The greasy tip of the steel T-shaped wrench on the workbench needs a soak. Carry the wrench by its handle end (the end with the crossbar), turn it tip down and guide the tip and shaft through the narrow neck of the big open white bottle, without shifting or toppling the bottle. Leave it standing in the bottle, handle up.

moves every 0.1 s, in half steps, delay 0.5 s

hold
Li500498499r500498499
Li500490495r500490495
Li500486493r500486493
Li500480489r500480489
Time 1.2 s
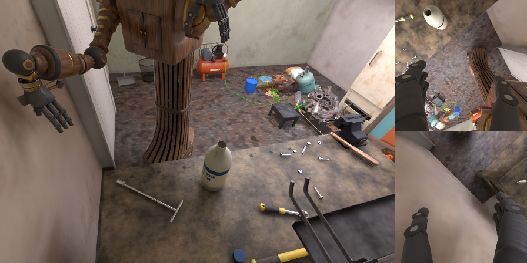C544 R368638398500600500590500457126t500425645i523574647m500574647r477574647e390608476 L512556435500600500410500543126t500576645i523426647m500426647r477426647e577509490

Li500484491r500484491
Li500487491r500487491
Li500491492r500491492
hold
Lt500499500m500501500
L500508490501496503500t500491500m500509500
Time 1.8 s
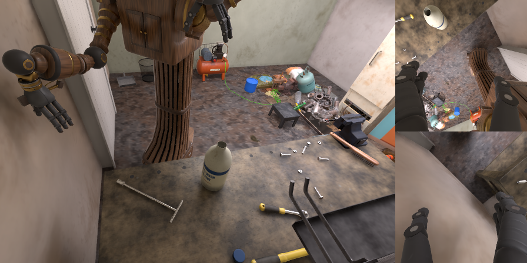C544 R368638398500600500590500457126t500425645i523574647m500574647r477574647e390608476 L512556435500600500410500543126t500576645i523407637m500426647r477407637e577509490

L499524473501490506500t500488500m500512500
L501542450500482510500t500489500i500499500m500511500r500499500
L502558431498476513500t500491499m500511499
L503562426498474513500t500492500m500511500
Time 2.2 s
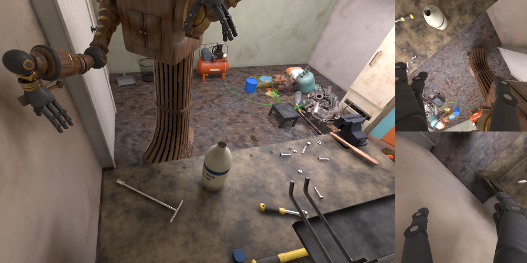C544 R368638398500600500590500457126t500425645i523574647m500574647r477574647e390608476 L512556435500600500410500543126t500576645i523399630m500426647r477399630e577509490

L500558434499476512500t500493500m500511500
L496550443500478510500t500494500m500512500
L492550445498478510500t500493500m500512497
L491554440498476510500t500493500m500512493e487628438
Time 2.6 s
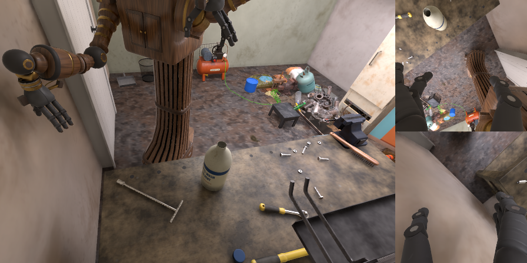C544 R368638399500600500590500457126t500425645i523574647m500574647r477574647e390608476 L512563428494600500406495534109t500564645i523397628m500438647r477397628e583525476

L489558432499474512500t500492500m500513487e485598458
L493560429499474512500t500491499m500512486e476586464
L489560432499474512500t500491496m500510490e465604459
L483560430499472509500t500491493m500510495
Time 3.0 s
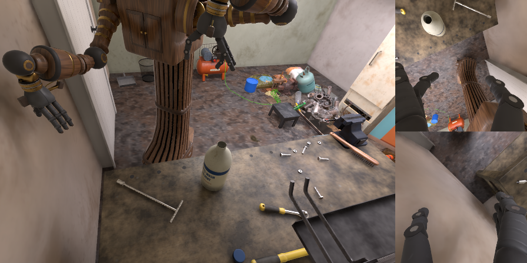C544 R368638398500600500590500457126t500425645i523574647m500574647r477574647e390608476 L512576413485599499402486516088t500557646i523397629m500452647r477397629e584550461

L478560426499470509500t500491490m500509499
L476564422500470510500t500489487m500505500
L475568420502468508500t500488489m500504500
L477568418504466505500t500490493
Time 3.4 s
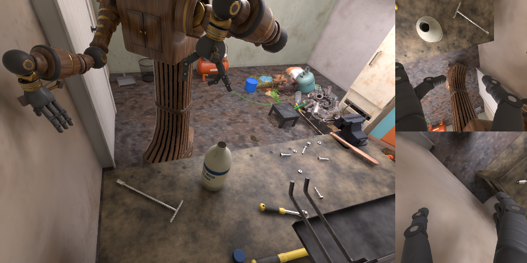C544 R368638398500600500590500457126t500425645i523574647m500574647r477574647e390608476 L509590396476597494403475495060t500547645i523397629m500470632r477397629e579573452

L477568418505466503500t500493497
R499498502 L474570418506466502500t500494499
L473570420508466498500t500494500
L475570424511464495500
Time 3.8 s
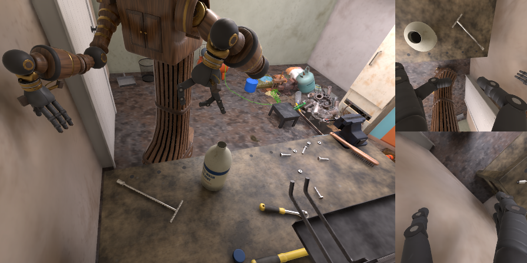C544 R368638398500600500590500457126t500425645i523574647m500574647r477574647e390608476 L504605379471595490409469472039t500534632i523397629m500477631r477397629e563597443

L477572428513464495500
L481572433515466493500
L485572441516466491500
L487570449516466491500
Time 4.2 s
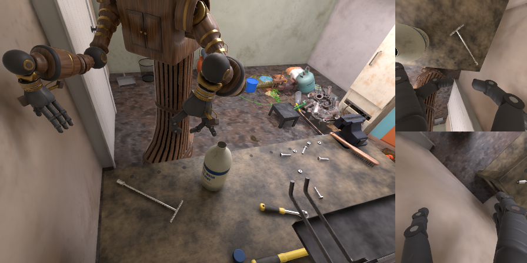C544 R368638398500600500590500457126t500425645i523574647m500574647r477574647e390608476 L498621361472595489420470448030t500526628i523397629m500479630r477397629e541610436

L488570458515468489500
L491566467515472489500
L496558478513474492500
L499548487507480493500
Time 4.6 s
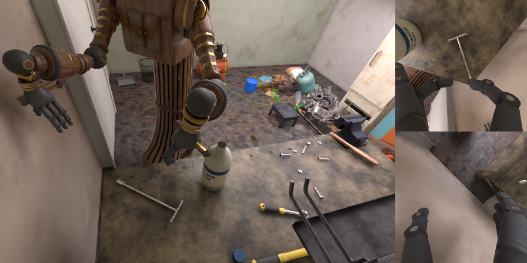C544 R368638398500600500590500457126t500425645i523574647m500574647r477574647e390608476 L494637347478598495435482426027t500523629i523397629m500479630r477397629e522611429

L499540494505486493500
L501524498502492497500
L501508498
hold
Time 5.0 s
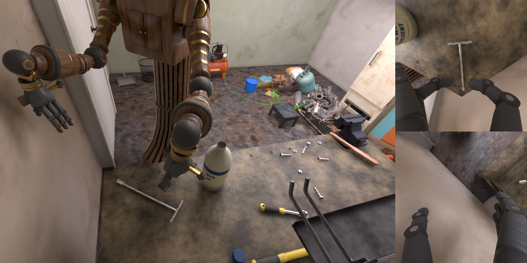C544 R368638398500600500590500457126t500425645i523574647m500574647r477574647e390608476 L491651341485599503450495413027t500523629i523397629m500479630r477397629e510604423

L500498500500500500500
hold
hold
R502504501 L500504500
